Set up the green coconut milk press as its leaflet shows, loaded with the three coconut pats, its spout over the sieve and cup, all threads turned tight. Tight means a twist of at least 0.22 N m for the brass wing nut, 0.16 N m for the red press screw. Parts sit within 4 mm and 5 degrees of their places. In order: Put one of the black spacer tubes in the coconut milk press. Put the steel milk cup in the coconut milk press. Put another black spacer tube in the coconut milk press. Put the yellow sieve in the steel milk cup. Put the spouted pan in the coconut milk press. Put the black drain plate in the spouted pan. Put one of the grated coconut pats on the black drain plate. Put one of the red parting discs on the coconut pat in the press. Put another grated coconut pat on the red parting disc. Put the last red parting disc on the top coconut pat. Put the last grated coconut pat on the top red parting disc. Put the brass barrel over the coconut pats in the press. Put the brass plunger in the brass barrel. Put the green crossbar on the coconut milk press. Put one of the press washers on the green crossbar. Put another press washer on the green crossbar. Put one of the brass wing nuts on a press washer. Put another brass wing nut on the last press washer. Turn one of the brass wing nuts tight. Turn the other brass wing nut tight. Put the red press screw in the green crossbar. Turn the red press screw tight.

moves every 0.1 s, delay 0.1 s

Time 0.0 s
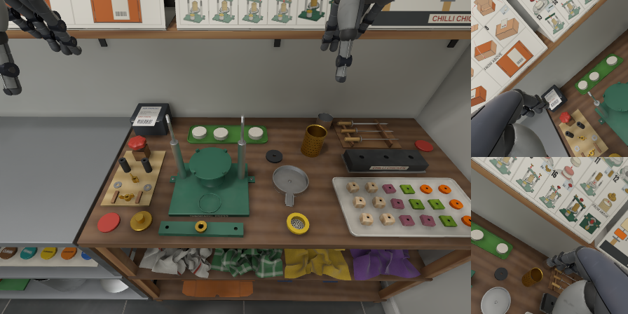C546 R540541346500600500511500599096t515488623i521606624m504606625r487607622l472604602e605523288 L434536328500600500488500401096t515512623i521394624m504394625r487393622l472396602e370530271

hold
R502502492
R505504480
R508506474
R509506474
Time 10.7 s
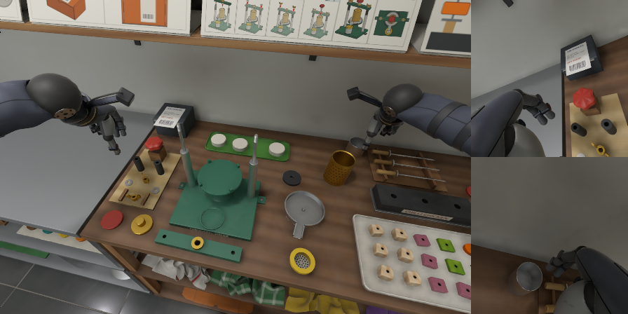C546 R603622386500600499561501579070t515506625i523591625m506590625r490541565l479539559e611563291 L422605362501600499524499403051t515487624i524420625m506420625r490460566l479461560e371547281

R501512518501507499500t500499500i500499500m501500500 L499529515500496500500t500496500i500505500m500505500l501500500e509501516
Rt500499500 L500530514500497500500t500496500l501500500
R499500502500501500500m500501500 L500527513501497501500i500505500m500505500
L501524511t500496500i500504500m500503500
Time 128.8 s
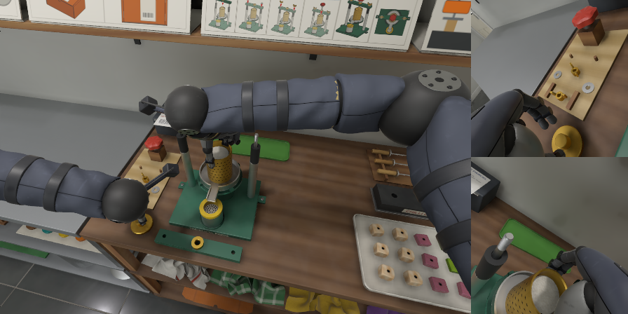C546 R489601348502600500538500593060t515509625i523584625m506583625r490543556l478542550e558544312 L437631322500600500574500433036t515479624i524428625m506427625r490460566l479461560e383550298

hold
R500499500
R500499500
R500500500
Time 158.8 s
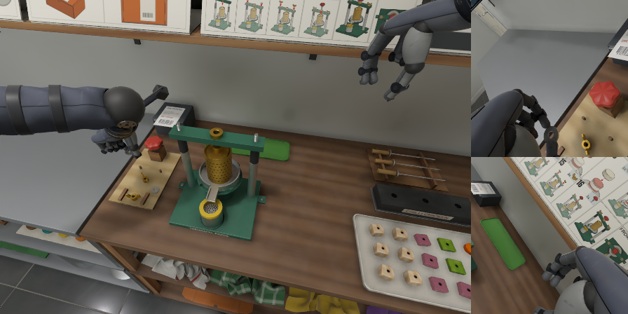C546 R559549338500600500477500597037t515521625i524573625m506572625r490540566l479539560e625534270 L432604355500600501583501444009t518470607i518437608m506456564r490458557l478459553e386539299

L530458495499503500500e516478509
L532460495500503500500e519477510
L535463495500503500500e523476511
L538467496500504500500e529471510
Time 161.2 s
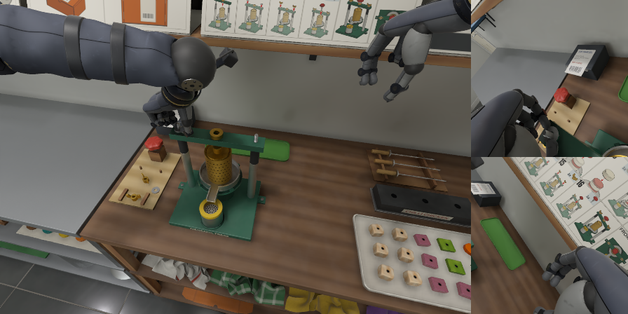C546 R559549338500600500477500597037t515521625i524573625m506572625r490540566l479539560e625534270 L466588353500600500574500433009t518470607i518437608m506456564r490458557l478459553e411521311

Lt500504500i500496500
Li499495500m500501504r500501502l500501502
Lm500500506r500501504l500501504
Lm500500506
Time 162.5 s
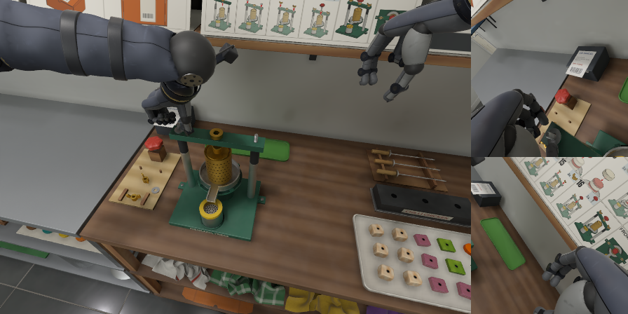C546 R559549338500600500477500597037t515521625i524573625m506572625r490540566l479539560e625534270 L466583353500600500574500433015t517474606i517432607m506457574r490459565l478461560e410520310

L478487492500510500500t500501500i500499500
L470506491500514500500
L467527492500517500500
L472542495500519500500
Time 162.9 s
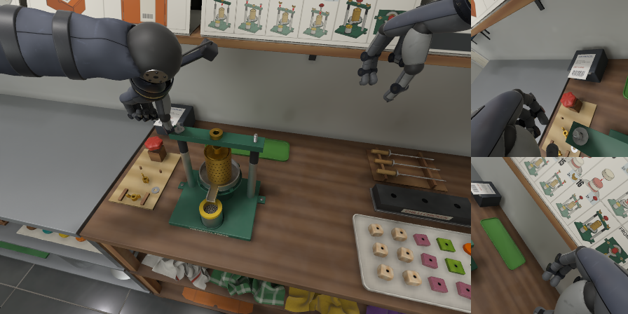C546 R559549338500600500477500597037t515521625i524573625m506572625r490540566l479539560e625534271 L454585349500600500560500420017t517475606i517431607m506457574r490460566l478461560e395523302

L479548498500519500500t500501500e469528485
L485550500500519500500e475527487
L487551500500519500500i500499500
L487553500500519500500e478536487
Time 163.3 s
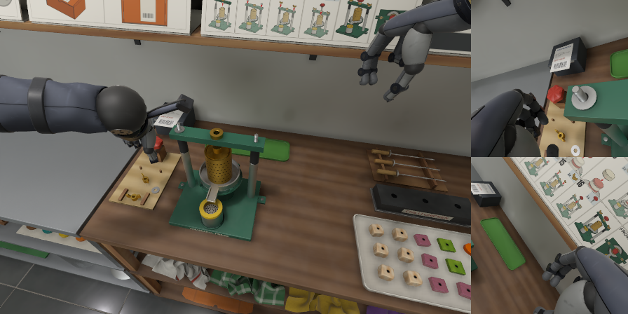C546 R559549338499600500477500597037t515521625i524573625m506572625r490540566l479539560e625534270 L447607349500600500534500406018t517476606i517431607m506457574r490460566l478461560e383535296

L486553500501519500500e479537485
L485551501501519500500e481535483
L486548500500518500500e485529484
L489539500500514500500e492519490
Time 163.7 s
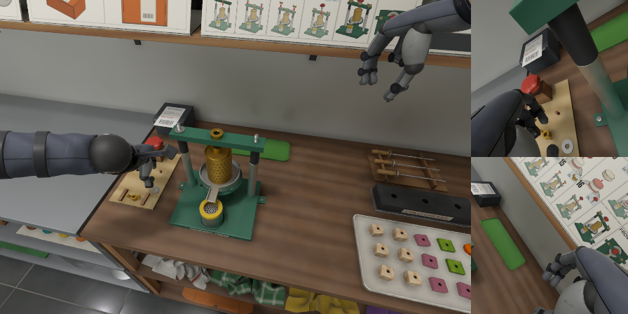C546 R559549338500600500477500597037t515521625i524573625m506572625r490540566l479539560e625534270 L441629349499600500506500400018t517476606i517430607m506457574r490460566l478461560e376550289

L494527500501510499500e496513494
L498514500501505499500e497508496
Le498505498
L500500500500500500500
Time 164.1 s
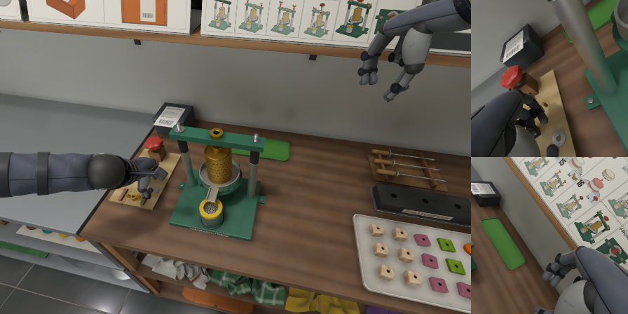C546 R559549338500600500477500597037t515521625i524573625m506572625r490540566l479539560e625534270 L439637349500600501496501400018t517476606i517430607m506457574r490460566l478461560e374554287

hold
L500501501
L500508501
L499515501
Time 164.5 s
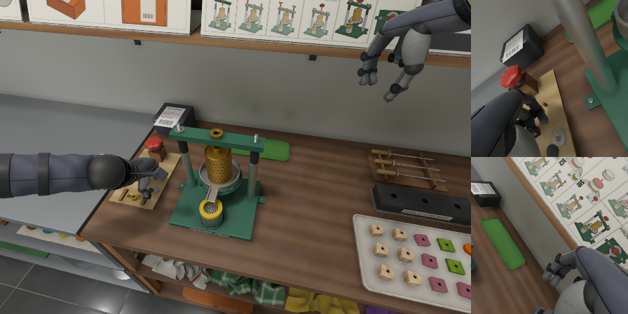C546 R559549338500600500477500597037t515521625i524573625m506572625r490540566l479539560e625534270 L439638349500600500496500400018t517476606i517430607m506457574r490460566l478461560e374555288

L499516501
L500514501
L500508500
hold
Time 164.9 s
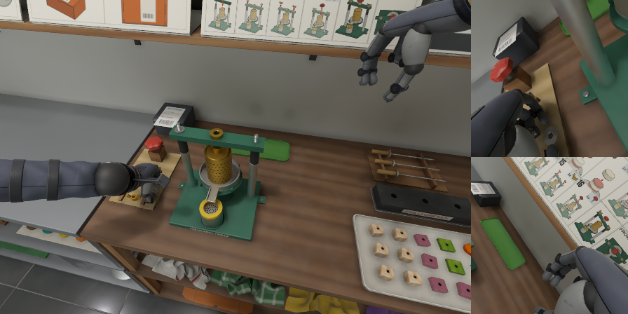C546 R559549338500600500477500597037t515521625i524573625m506572625r490540566l479539560e625534270 L439644349500600500496500400018t517476606i517430607m506457574r490460566l478461560e376557289

hold
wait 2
Lt500496500i500504500
Li500505500
Lt500496500
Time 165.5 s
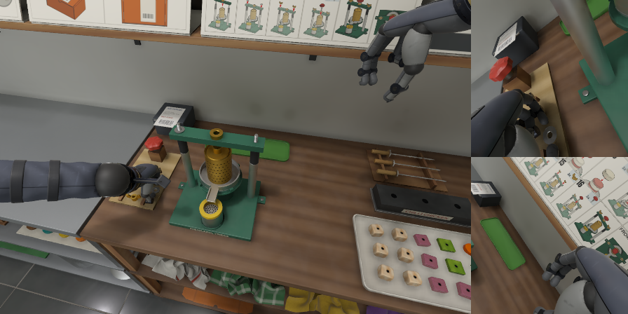C546 R559549338500600500477500597037t515521625i524573625m506572625r490540566l479539560e625534270 L439644349500600500497500400014t517473606i517433608m506457574r490460566l478461560e376557289

Li501505500
Lt501498500i501505500
Lt501498500i501505500
Lt500501500i500501500
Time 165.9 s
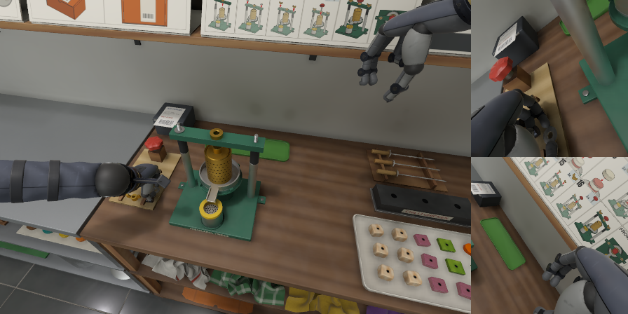C546 R559549338500600500477500597037t515521625i524573625m506572625r490540566l479539560e625534270 L439644349500600501497501400010t517472607i518437608m506457574r490460566l478461560e376557289

Lt500498499i500502499m500500499r500500499l501500499
Lt500497498i500503498m500500497r500500497l501500497
Lt500496498i500504498
Lt500496498m500500497r500500497l501500497
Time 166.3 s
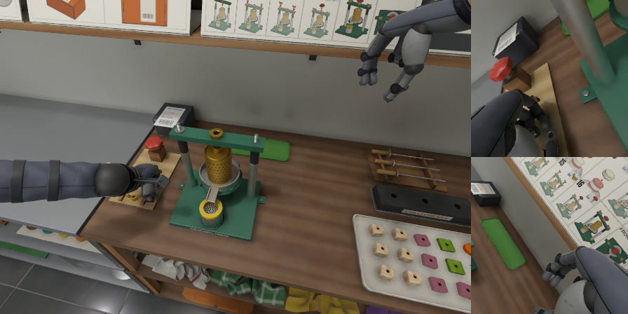C546 R559549338500600500477500597037t515521625i524573625m506572625r490540566l479539560e625534270 L439644349500600501497501400009t517471606i518437608m506457571r490460563l479461557e376557289

Lm500500497r500500497l501499497
Lt500498499i501504499m500500497
L500498500m500500497r500499498l500499498
L500489500
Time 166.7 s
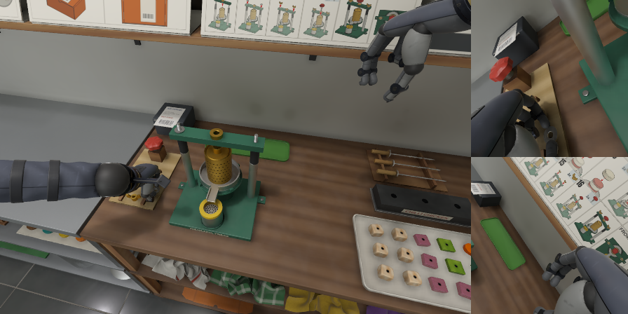C546 R559549338500600500477500597037t515521625i524573625m506572625r490540566l479539560e625534270 L439644349500600500497500400009t517471607i518437608m506456568r490460560l479460554e375557289

L501477499i500503499r500499500
Re500501500 L502464496m500500501l500500501e494485491
L504455493e494481489
L507451490e494485488
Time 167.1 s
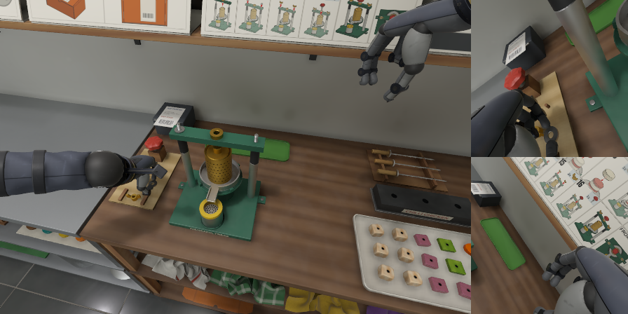C546 R559549338500600500477500597037t515521625i524573625m506572625r490540566l479539560e625534270 L440629348500600501497501400009t517471607i518437608m506456568r490459560l478460555e373551285

L509451488e496487490
L510452487499500500500i501504498
L512453487m500500499r500499499l500500499
L515454486t500498498i501505498
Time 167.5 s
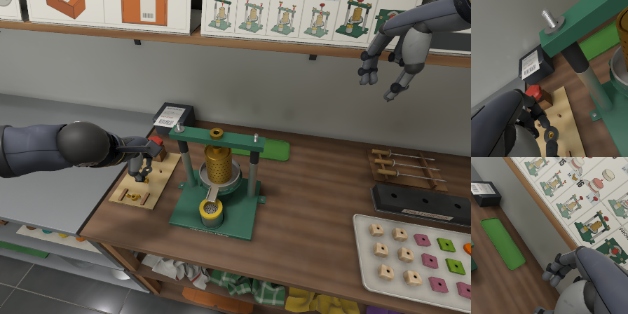C546 R559549338500600500477500597037t515521625i524573625m506572625r490540566l479539560e625534270 L444608342500600500497500400009t517471607i518437608m506456568r490459560l478460555e371546281

L518455486t500497498m500499498r500499498l500499498
L523457488m500499498e510476511
L528460491r500500498
L535465494t500498498
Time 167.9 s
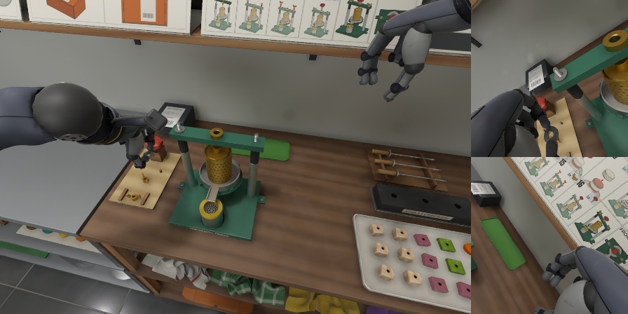C546 R559549338500600500477500597037t515521625i524573625m506572625r490540566l479539560e625534270 L454589337500600500497500400009t517470607i518437608m506455566r490458558l478459553e376536286

L540471498t500499499i501504498r499500500
L545478501m500501501r500500501l501501501
L548484504m500501502r500500502e543473531
L549490506e546476529
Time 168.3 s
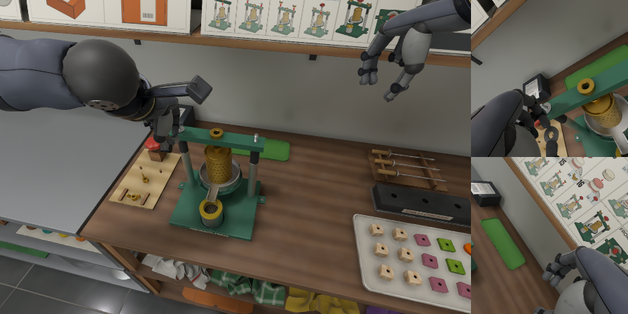C546 R559549338500600500477500597037t515521625i524573625m506572625r490540566l479539560e625534270 L473579337500600500497500400009t517471607i518437608m506456566r490458559l479460554e392524299

L550494508e547482528
L550498508e549488526
L549500509e548492522
L547502510e547496518
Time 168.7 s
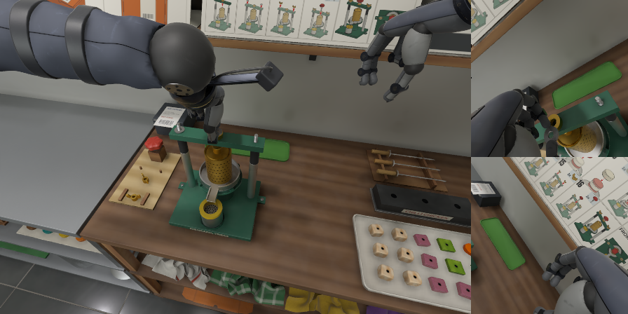C546 R559549338500600500477500597037t515521625i524573625m506572625r490540566l479539560e625534270 L494578341500600500497500400009t517471607i518437608m506456567r490458560l479460554e413518310

L544504510e543499515
L534506507
L522507505
L510504502
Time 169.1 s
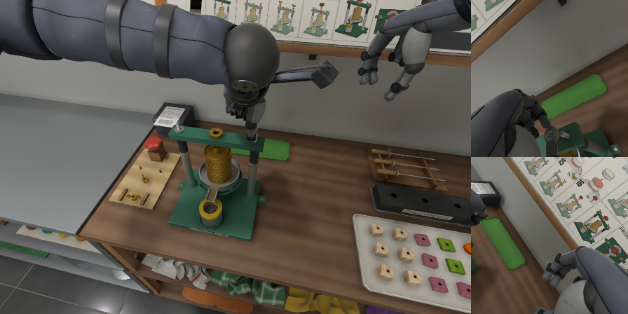C546 R559549338500600500477500597037t515521625i524573625m506572625r490540566l479539560e624534270 L509580344499600500497500400009t517471607i518437608m506456567r490458560l479460554e428519316

L502501501
L499500500
hold
hold
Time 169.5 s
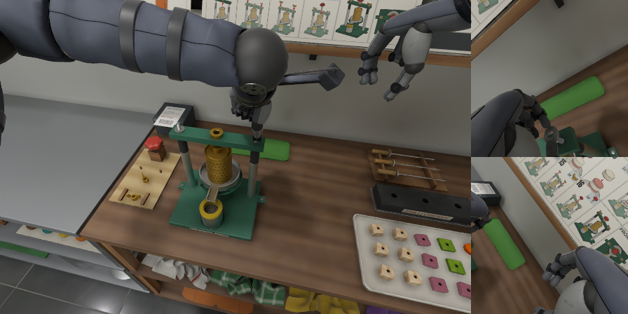C546 R559549338500600500477500597037t515521625i524573625m506572625r490540566l479539560e625534270 L510580344500600500497500400009t517471607i518437608m506456567r490458560l479460554e429519316

hold
L499504499
L499508498
L499509498
L500507499
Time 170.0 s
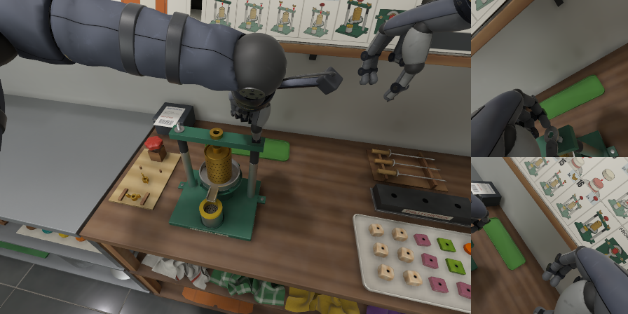C546 R559549338500600500477500597037t515521625i524573625m506572625r490540566l479539560e625534270 L510583344500600500497500400009t517471607i518437608m506456567r490458560l479460554e429520317

L500506500
L500507500
L500508500
L500508500i500503499l500500501
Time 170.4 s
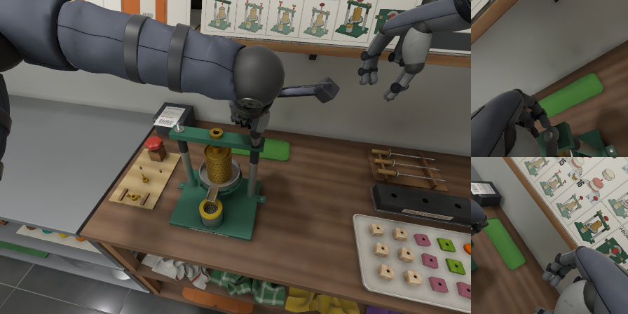C546 R559549338500600500477500597037t515521625i524573625m506572625r490540566l479539560e625534270 L510586344500600500497500400009t517471607i518437608m506456567r490458560l479460554e429522317

L500505500t500500499i500501500l500500501
Lt500501500i500499500l500500499
Lt500503501i500498500l500500499
Lt500504501i500496500
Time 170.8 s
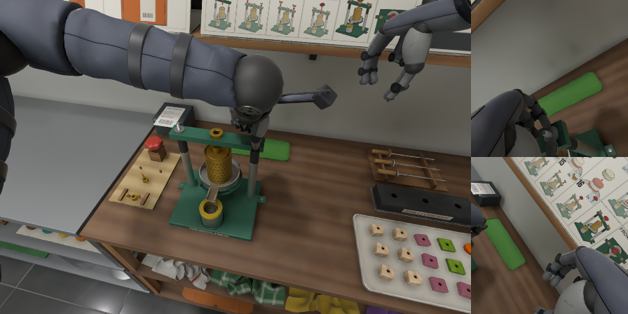C546 R559549338500600500477500597037t515521625i524573625m506572625r490540566l479539560e625534270 L510588344500600500497500400010t517471606i518437608m506456567r490458560l478460554e429522318

Lt500503500i500495500m500500503r500500502l500500502
Li499496499m500500505l501501504
Li499498499m500500505
Lm500500504r500500502l501501503
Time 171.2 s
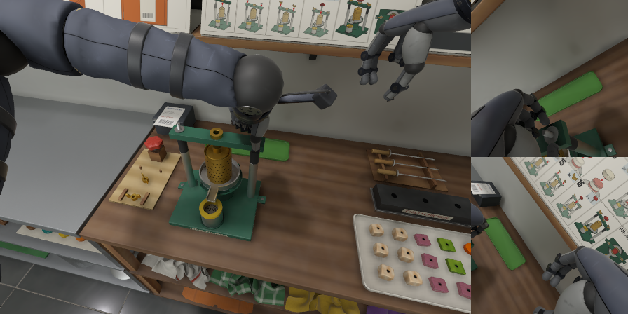C546 R559549338500600500477500597037t515521625i524573625m506572625r490540566l479539560e625534270 L510587344500600500497500400016t517475607i518432608m506457571r490458562l479461556e429522318

Lr500500502l500500502
Lr500500502
Ll500500501
Lr500501501
L500498500r500501501
L500489500
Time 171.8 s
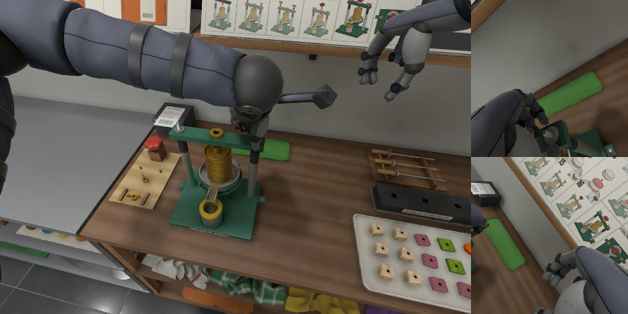C546 R559549338500600500477500597037t515521625i524573625m506572625r490540566l479539560e625534270 L510587344500600500497500400016t517475607i517431607m506457574r490459565l479461559e429522318

L498480499r500501501e496488494
L489476498500503500500
L477477497500505500500
L462483496500507500500
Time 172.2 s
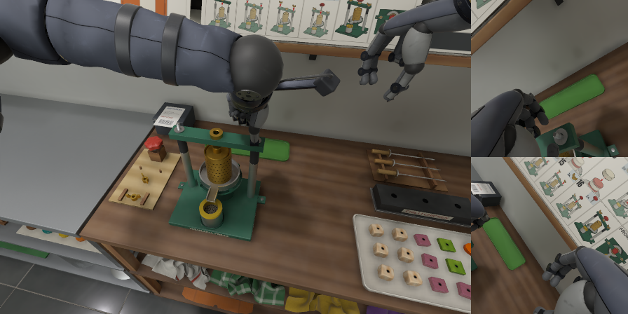C546 R559549338499600500477500597037t515521625i524573625m506572625r490540566l479539560e624534270 L506579343500600500494500400016t517475607i517431607m506457574r490460566l479461559e422518314

L451488496500508500500
L446493498500509500500e440510474
L446496499500511500500e440514469
L446499501500512500500e443521466
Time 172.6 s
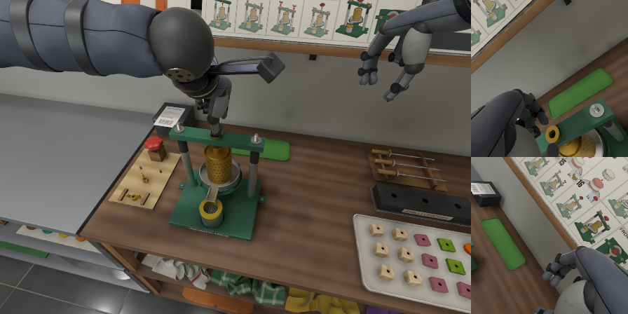C546 R559549338500600500477500597037t515521625i524573625m506572625r490540566l479539560e625534270 L486574342500600501481501402016t517475607i517431607m506457574r490460566l479461559e398522303

L446504503499514500500
L447510507499516501500
L449514510500517501500
L452520511500518500500
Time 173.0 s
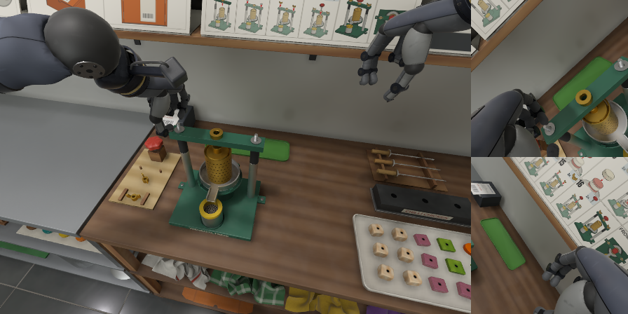C546 R559549338500600500477500597037t515521625i524573625m506572625r490540566l479539560e625534270 L463577344500600500460500408016t517475607i517431607m506457574r490460566l479461559e377536287

L456527512500519500500
L461534513500519501500
L466539513500518501500
L471543513500516500500e494512490
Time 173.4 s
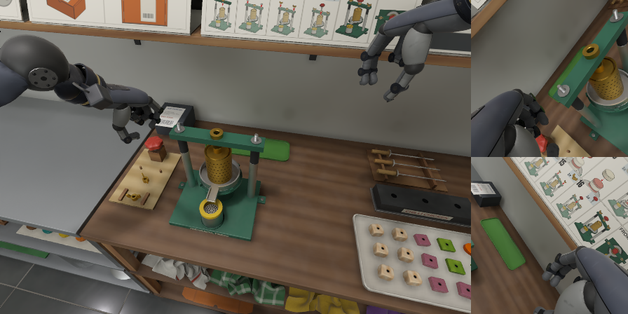C546 R559549338500600500477500597037t515521625i524573625m506572625r490540566l479539560e625534270 L445590350500600500437500423016t517475607i517431607m506457574r490460566l479461559e369547277

L476546513501515500500
L480548511501515501500
L483550510500515501500
L486550510500514500500
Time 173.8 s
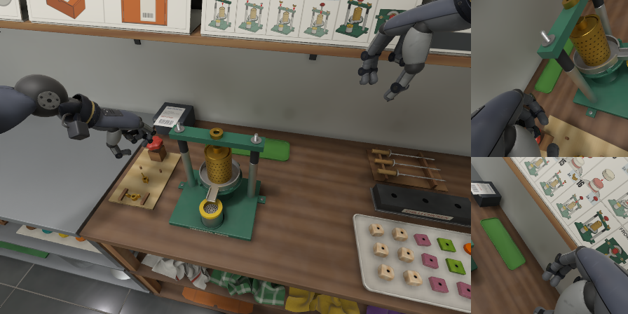C546 R559549338500600500477500597037t515521625i524573625m506572625r490540566l479539560e625534270 L434610355500600500421500439016t517475607i517431607m506457574r490460566l479461559e369551278

L489547509501514500500t500501499i500499500
L493537506501512500500
L496526503501510500500t500501500e506507511
L499513501501506500500e504502507
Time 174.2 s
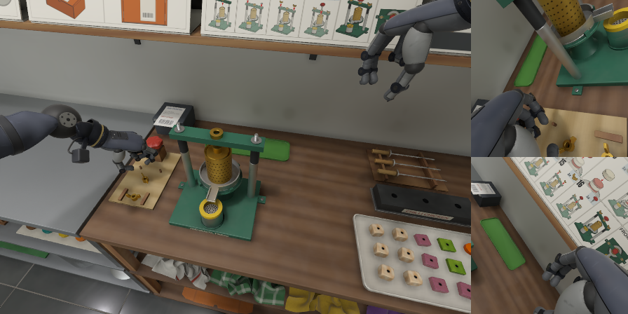C546 R559549338500600500477500597037t515521625i524573625m506572625r490540566l479539560e625534270 L430628358501600500411500455017t517475606i517430607m506457574r490460566l479461559e372556284

L500504500
hold
hold
hold
hold
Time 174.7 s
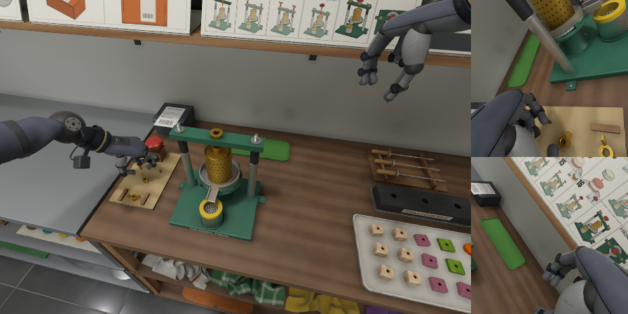C546 R559549338500600500477500597037t515521625i524573625m506572625r490540566l479539560e625534270 L430631358500600501409501458017t517476606i517430608m506457574r490460566l479461559e372556284

L500508501499501501500
L499517502499502501500
L499521502500502500500
L500520501t500496500i500504500
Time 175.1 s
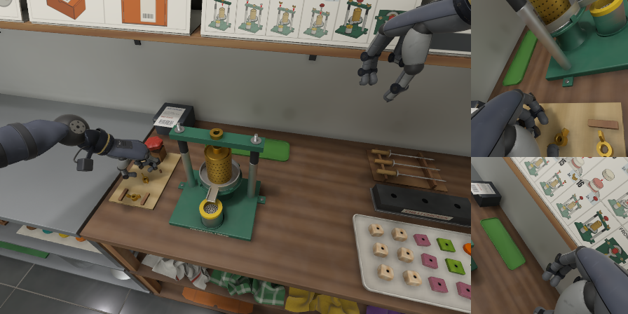C546 R559549338500600500477500597037t515521625i524573625m506572625r490540566l479539560e625534270 L429637359500600500408500460017t517476606i517430608m506457574r490460566l479461559e374559287

L500518500t500495500i500505500
L500515499
L500509500i500505500
L500503500t500499500i501505500
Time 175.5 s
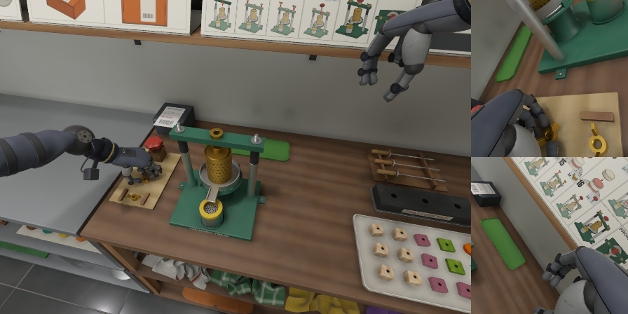C546 R559549338500600500477500597037t515521625i524573625m506572625r490540566l479539560e625534270 L429643359500600500408500460010t517471607i518435608m506457574r490460566l479461559e375561288

Lt500498500i501505500
Lt500497500i501505500
Lt500497500i500505500
Lt500500499i500501499
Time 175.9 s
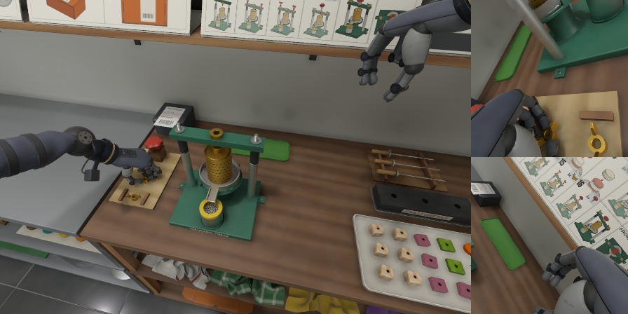C546 R559549338500600500477500597037t515521625i524573625m506572625r490540566l479539560e625534270 L429643359500600500408500460006t517469607i518441608m506457574r490460566l479461559e375561288

Lt500498498i500502498m500500499r500500499l500500499
Lt501495497i501504497m500500497r500500497l501500497
Li501505497
Lt500495498i501507497m500500497r500500497l501499497
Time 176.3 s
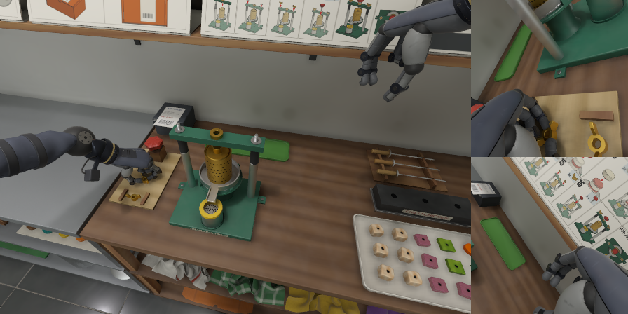C546 R559549338500600500477500597037t515521625i524573625m506572625r490540566l479539560e625534270 L429643359500600500408500460005t518468606i518440608m506457571r490460563l479461557e375561288

Lt500495498m500500497r500500497l501499497
Lm500500497
Lm500500497r500500497l500500498
hold
